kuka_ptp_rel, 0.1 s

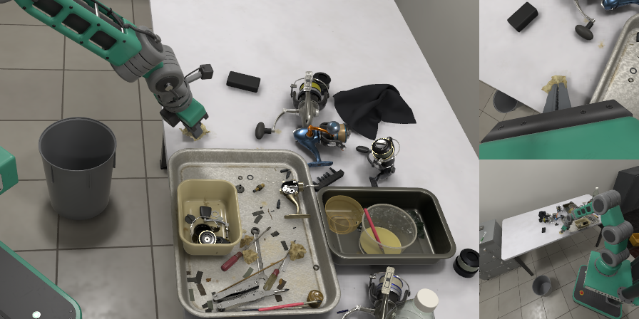R joints 40 18 14 104 -15 19 156, 528 -289 767, 45 -7 -89, -14 -99 0, 2. Torso joints 393. Camera -393 -897 1827, 62 32 -71, 58 -80 14

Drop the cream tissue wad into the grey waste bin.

PTP_REL {A1 0.18, A2 -0.19, A3 0.05, A4 0.24, A5 -0.07, A6 -0.06, A7 -0.16}
GRIP(3.8)
